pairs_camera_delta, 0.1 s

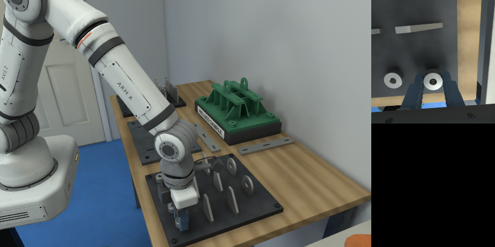R -11 229 619, 3 88 48, 35 44 -83, 27. Base. Camera 527, -3 -88 -48

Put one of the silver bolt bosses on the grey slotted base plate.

position x=+0 y=-3 z=-2 rotation rx=+0.0 ry=+0.0 rz=+0.0 grip=-27
